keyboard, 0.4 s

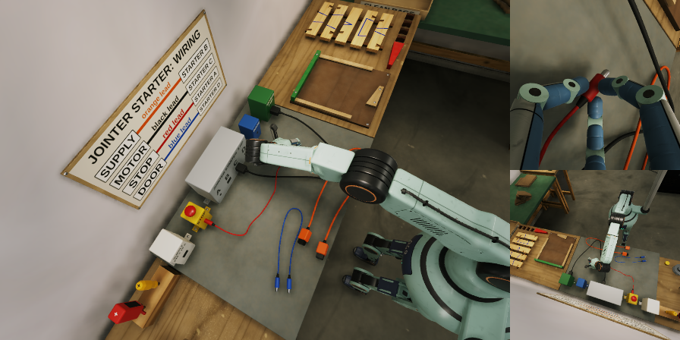R 67 856 472, 56 73 39, 80 -33 -50, 14, tips 0 -16 146, 11 7 145, -14 8 146. Base. Camera 908, -10 91 41, 99 11 0

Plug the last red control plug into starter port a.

> a5 r11 s3 i1 q7 x4
